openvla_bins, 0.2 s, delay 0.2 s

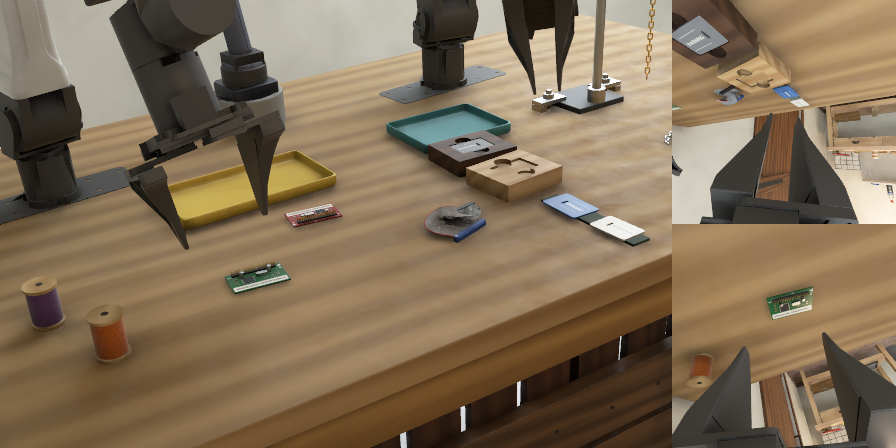R -103 -3 793, 37 92 14, 88 -39 28, 75. L 235 -159 979, 3 96 -27, 97 -10 -24, 24. Camera 1265, -8 -89 -44

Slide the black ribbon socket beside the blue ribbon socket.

134 132 132 124 127 137 255 109 149 116 146 161 142 81
